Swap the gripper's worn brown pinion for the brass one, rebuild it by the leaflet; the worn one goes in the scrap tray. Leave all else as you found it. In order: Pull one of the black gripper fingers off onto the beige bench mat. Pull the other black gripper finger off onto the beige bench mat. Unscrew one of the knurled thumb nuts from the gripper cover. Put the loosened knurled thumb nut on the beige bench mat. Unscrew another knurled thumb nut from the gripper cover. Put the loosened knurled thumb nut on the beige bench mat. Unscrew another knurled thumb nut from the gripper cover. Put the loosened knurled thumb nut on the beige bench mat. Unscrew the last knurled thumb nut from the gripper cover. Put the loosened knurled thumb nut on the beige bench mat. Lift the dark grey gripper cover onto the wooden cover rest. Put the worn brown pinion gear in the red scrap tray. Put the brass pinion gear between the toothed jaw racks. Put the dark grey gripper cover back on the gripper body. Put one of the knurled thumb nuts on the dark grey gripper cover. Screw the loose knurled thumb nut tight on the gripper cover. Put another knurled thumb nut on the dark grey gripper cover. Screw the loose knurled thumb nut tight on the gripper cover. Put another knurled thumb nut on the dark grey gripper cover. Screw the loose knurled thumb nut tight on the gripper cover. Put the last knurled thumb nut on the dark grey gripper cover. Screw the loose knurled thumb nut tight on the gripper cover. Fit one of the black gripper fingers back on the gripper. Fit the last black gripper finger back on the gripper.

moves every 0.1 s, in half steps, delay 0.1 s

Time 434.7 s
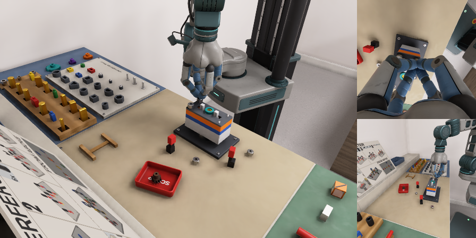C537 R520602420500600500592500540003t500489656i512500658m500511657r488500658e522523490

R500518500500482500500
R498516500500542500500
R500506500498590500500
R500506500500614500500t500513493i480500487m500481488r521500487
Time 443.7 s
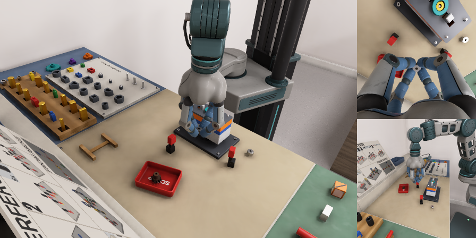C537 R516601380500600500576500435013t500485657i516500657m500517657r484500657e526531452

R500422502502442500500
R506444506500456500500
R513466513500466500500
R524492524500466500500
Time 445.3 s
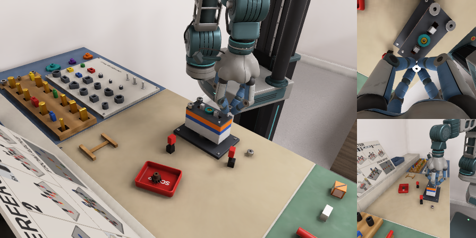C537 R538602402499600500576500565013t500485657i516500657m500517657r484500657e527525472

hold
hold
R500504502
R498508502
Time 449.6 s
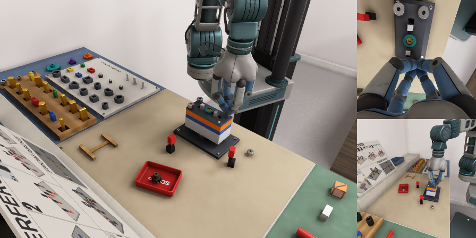C537 R538603403500600499600500505000t500491658i509500658m500508658r491500658e528525473

R500512498502624500500r544500461
R502512500502624500500
R502512500502624500500
R502512500502624500500
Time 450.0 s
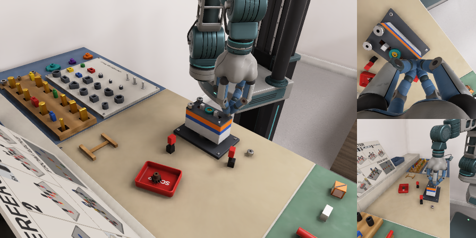C537 R538603403500600499574499433000t500491658i509500658m500508658r491500658e529524473

R502512500502624500500
R502512500502624500500
R502512500502624500500
R502512500500622500500
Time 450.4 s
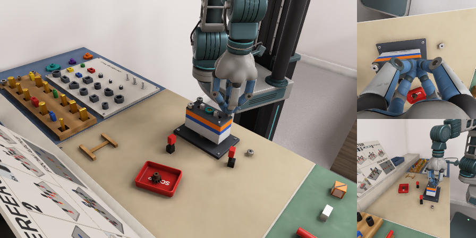C537 R538603403500600500483500402000t500491658i509500658m500508658r491500658e532524473

R502512498500622500500
R502512498502624500500
R502512498502624498500
R502512498500624500500
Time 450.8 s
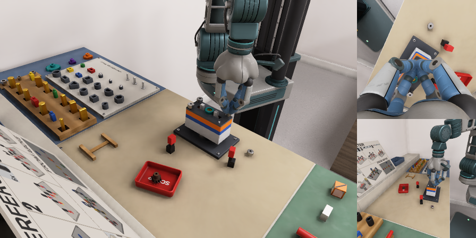C537 R538603403500600500412500452000t500491658i509500658m500508658r491500658e535523473

R502512498500624500500
R502512498500624500500
R500512498500624498500
R500512498500624498500
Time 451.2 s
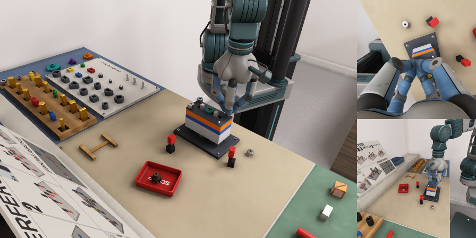C537 R538603403500600500408500538000t500491658i509500658m500508658r491500658e539523473

R502512498500624500500
R502512498500624500500
R502512498500614500500
R500512498500574500500
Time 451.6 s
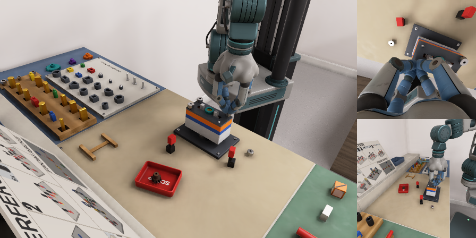C537 R538603403500600500472500596000t500491658i509500658m500508658r491500658e544523473

hold
R500512498500506500500
hold
R500508498500492500500
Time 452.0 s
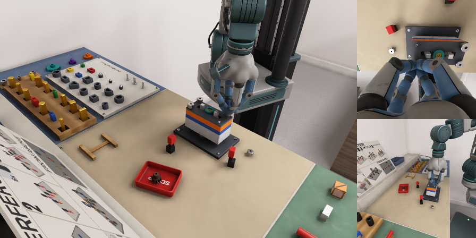C537 R538603403500600500494500600000t500491658i509500658m500508658r491500658e546523473

R500496500500450500500
R500482500500406500500
R500480500500382498500
R500488500500378498500i455500460
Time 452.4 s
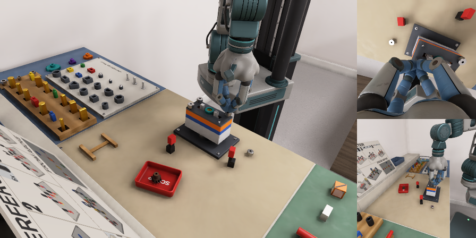C537 R538600403500600500450500587000t500492658i509500658m500508658r491500658e544523473

R500500500500378500500
R500502500498378500500
R500500500500376498500
R498500500500378498500
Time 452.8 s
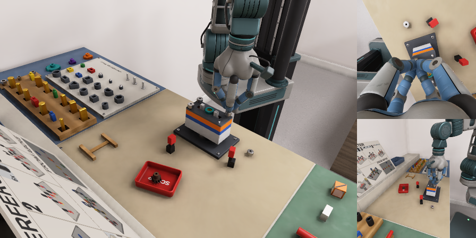C537 R538600403499600500404500526000t500492658i509500658m500508658r491500658e539523474

R500502500500378500500
R500502500500378500500t500529478i458500463m500458463r541500464
R500502500500378500500t500524484i465500473m500465473r534500473
R498502500500378500500t500518489i472500481m500473481r527500481
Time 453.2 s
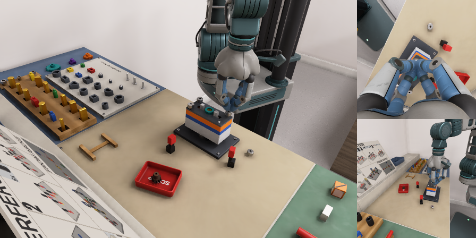C537 R538600402500600500426500432000t500492658i509500658m500508658r491500658e535523474

R500500502500378500500t500512493i481500488m500481488r518500488
R500500500500378500500t500506496i490500494m500491494r509500494
R500500500500378500500t500503498i495500497m500495497r505500497
R500502500500378500500i494500496m500495496r505500497
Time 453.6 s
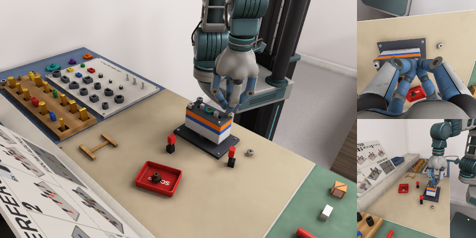C537 R538600403500600500496500400000t500491658i511500659m500509659r489500658e532524474

R500502500500378500500i494500496
R500502500500378500500
R500500500500378500500t500504498
R500500500500378500500m500494497
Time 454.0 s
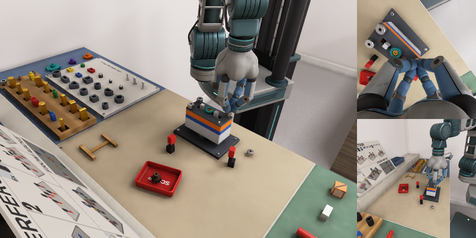C537 R538601402500600500582500443001t500490658i512500658m500510658r488500658e530524473

R500500502500378500500
R500502502500378500500t500503498i494500497
R500502500500378500500r505500497
R500500500500378500500
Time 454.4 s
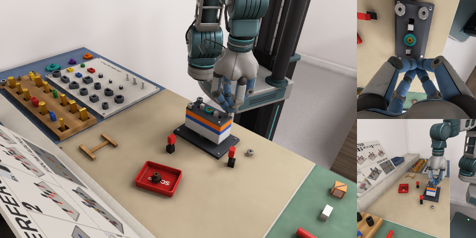C537 R538601403500600500596500529001t500490658i512500658m500510658r488500658e528524473

R500500500498376500500
R500502500498386500500
R500512500500428500500
R500518500500480500500
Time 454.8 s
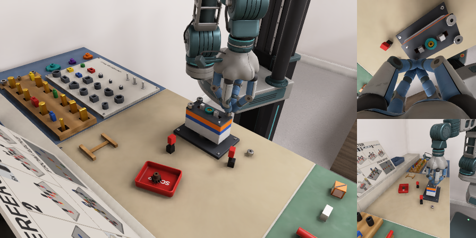C537 R538601403500600500543500590001t500490658i512500658m500510658r488500658e527525473

R500514500500544500500t500503498
R500506500500596500500t500509496i486500493m500487493r513500493
R500508500500620500500t500520487i470500479m500470479r530500479
R500506500500624500500t500530478i457500463m500457463r542500464
